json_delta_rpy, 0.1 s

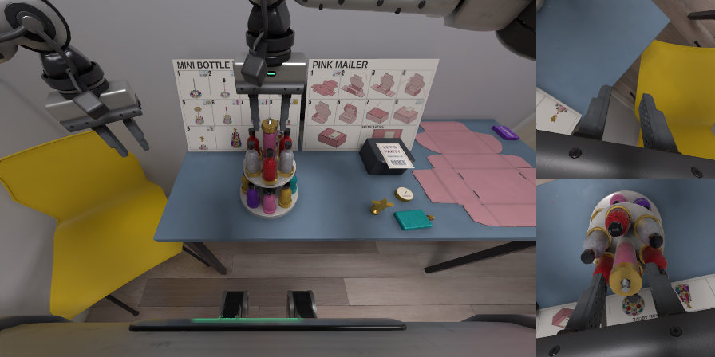R 429 -4 263, -1 0 -100, 1 100 0, 44. L 399 287 226, 0 0 -100, -46 89 0, 32. Base. Head 0 53. Camera 114 0 488, 61 0 -80, 0 -100 0

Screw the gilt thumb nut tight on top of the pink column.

{"right": {"rotation": {"roll": -0.1, "pitch": -0.1, "yaw": 7.7}, "grip": 0.22}}
